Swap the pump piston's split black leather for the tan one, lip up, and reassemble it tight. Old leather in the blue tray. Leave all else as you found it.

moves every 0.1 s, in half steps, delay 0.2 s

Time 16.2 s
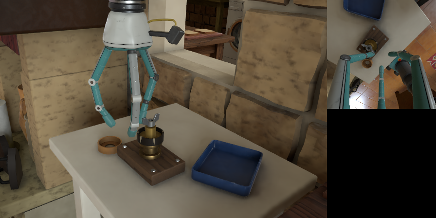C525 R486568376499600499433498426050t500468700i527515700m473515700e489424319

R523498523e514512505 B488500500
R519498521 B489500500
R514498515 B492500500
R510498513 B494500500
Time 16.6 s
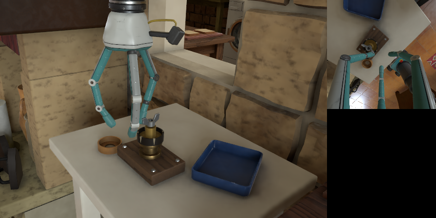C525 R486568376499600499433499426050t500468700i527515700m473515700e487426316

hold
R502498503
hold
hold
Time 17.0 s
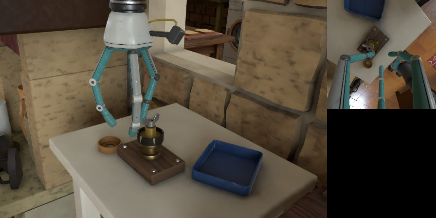C525 R486568377500600499433499426050t500468700i527515700m473515700e487427316

hold
R503498490502498499500
R511500481502496499500e521508474
R526500478502496499500e535518460
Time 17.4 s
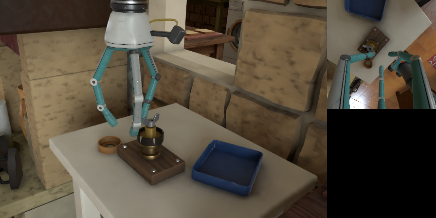C525 R486568377500600499433499426050t500469700i527515700m473515700e487427315

R537500482500496500500t500500499e549528455
R545500496500496500500e555540460
R546498510499496498500e560548469
R535498526500496500500e558554481
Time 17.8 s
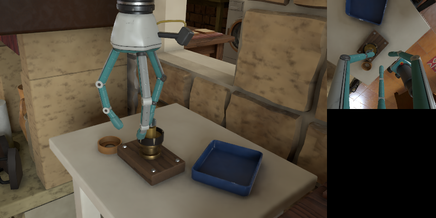C525 R491568374500600500435500424048t500471699i527515700m473515700e493430309

R521498537500494500500t500496501e552554493
R502498539500494500500e542550503
R482498536t500496501e535546506
R468496527502494499500e530540502
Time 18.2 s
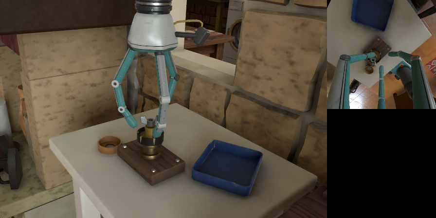C525 R496569378500600500438499422049t500470699i527515700m473515700e501438307

R455498514t500497501e529540498
R452496499502494499500e527534487
R452498484500494500500e530536477
R462498471500494500500t500501500e533540464
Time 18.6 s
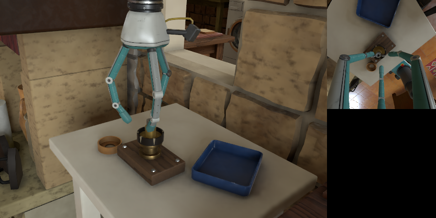C525 R491568382500600500440500420051t500466700i527515700m473515700e506444307

R475498464500494500500t500503500e538546451
R495498461500494500500t500504499e539552442
R512498463500494500500t500505499e538554438
R531498471500494500500t500506499
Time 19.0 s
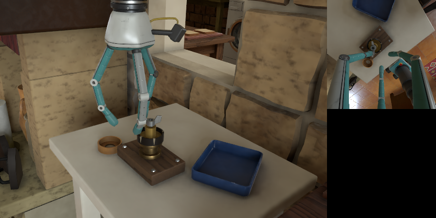C525 R486568377501600500443500418052t500464700i527515700m473515700e511450301

R541498481t500506499
R547498499500496500500
R547498515498496501500t500503500
R536498530500494500500t500499500
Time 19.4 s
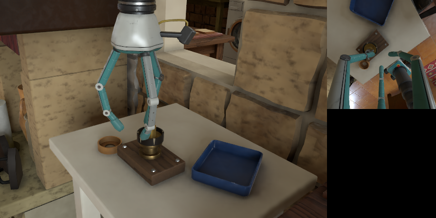C525 R492568373500600500445500416047t500472699i527515700m473515700e515456293

R519498538499494498500t500498500
R499496538499494498500t500497500
R484496535499494498500
R468498524e495494529
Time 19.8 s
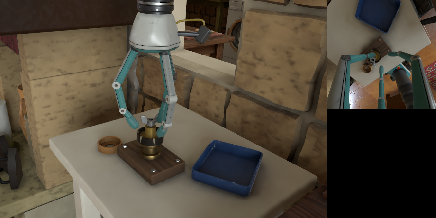C525 R497568378500600500448500415048t500471699i527515700m473515700e515457297

R460498513502494499500e493492523
R456498498
R463496491500494500500
R482498496
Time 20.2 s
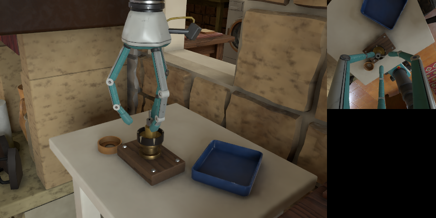C525 R492568381501600500451500413049t500469699i527515700m473515700e514456302

R499498508
R506498511
R504498509
hold
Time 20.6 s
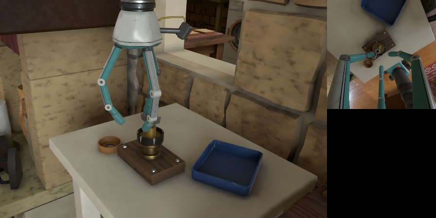C525 R490568381500600499452500412049t500469699i527515700m473515700e514456302

hold
R508500504502496499500t500502500i497499500m503499500
R519504508502490499500t500504500i496498500m504497500
R529506511500486500500t500504500i496497500m504497500
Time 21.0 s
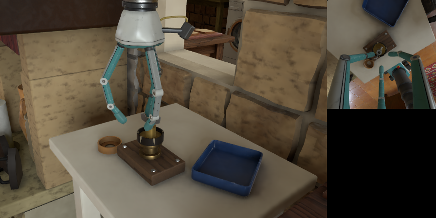C525 R491568382500600500453500412048t500470699i526515700m474515700e514456303

R530506512500486500500t500504500i496497500m504497500
R520504510500490500500t500504500i496497500m505498500
Rt500504500i496498500m505498500
Rt500504500i496498500m504498500
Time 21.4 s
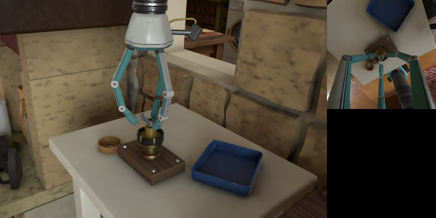C525 R496570384500600500459500409035t500475699i521512699m479512700e515459303

Rt500504500i496498500m504497500
Rt500504500i496498500m504497500
Rt500504500i496498500m504498500
Rt500504500i496498500m504498500
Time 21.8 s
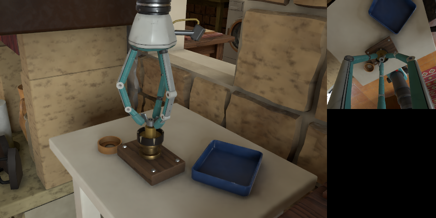C525 R496570384500600500460500408024t500481699i516509699m485509700e515459303

Rt500504500i496497500m505497500
Rt500504501i496497500
Rt500504501i495497500m500500499
Rt500505500i495497499m499500499
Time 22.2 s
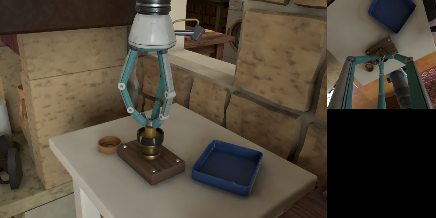C525 R496570384500600500460500408016t500486699i512507700m488507700e515459303

Rt500500499i494496499
Rt500504498i495496497m506496498
Rt500508497i491493496m512492496
Rt500508498i493495497m510494497
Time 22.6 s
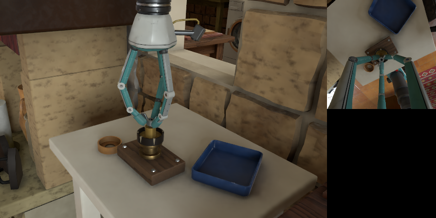C525 R496570384500600500460500408014t500487699i510507700m487508699e515459303

Ri492495497m508494497
R497496500500492500500e499498498
R497496500500476500500i491495497m508493497e500500497
R497488500500470500500
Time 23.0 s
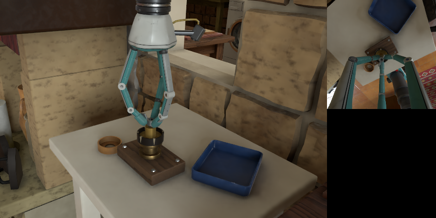C525 R496570384500600500461500408012t500488699i510506700m489508699e515459303

R496478501500476500500m508493497
R496470505500494500500
R496468511500514500500
R492480529500530500500t500508498
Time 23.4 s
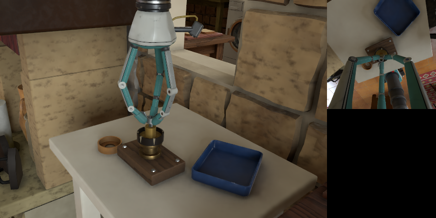C525 R496567384500600500473500404012t500488699i510506700m488507699e515458302

R488496550500540500500
R484516575500544500500e484502578
R479532594500548500500e479514604
R478548605500548500500e475522612
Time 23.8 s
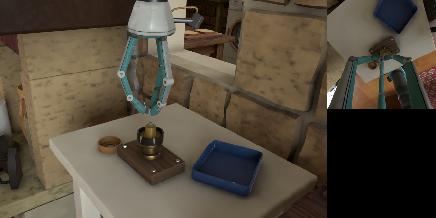C525 R495566391500600500455500411012t500488700i509506700m488507699e513457308

R476560609500550500500e473536616
R478570605502550499500
R479578591502550499500
R484578571502544499500
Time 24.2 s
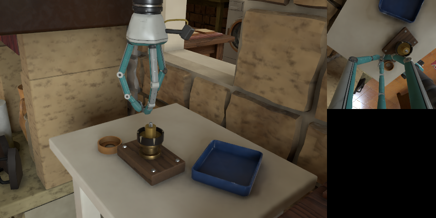C525 R492575408500600499432499427012t500488700i509506700m488507699e508461328

R488576544502538499500e485544559
R493566523502526499500
R496552508
R498534501
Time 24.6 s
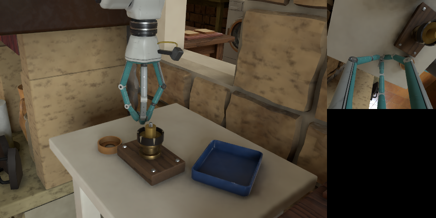C525 R490588418500600499417500444012t500488700i509506700m488507699e505469340

hold
R497506500
hold
hold
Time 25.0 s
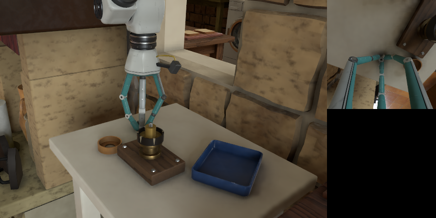C525 R490593418500600500416500446012t500488700i509506700m488507699e505471341

hold
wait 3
R499500498i492496497m508492497
hold
hold
